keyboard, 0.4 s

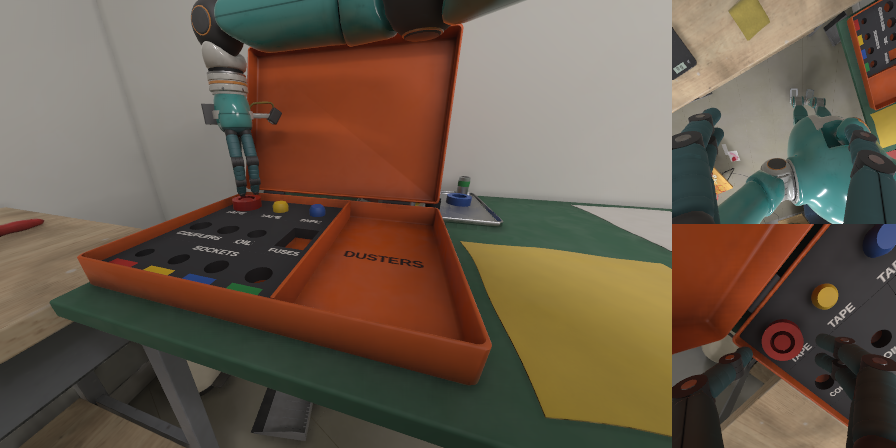R -178 94 433, 0 100 1, 48 1 -88, 67, tips 0 -43 145, 12 41 146, -12 41 147. L -295 -283 -119, 0 100 0, 73 0 68, 126, tips 0 75 145, 12 -74 147, -12 -74 147. Base. Head -43 23. Camera 1070, 0 39 92, 100 0 0

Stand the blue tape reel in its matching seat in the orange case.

R> d55 r26 s30 e3
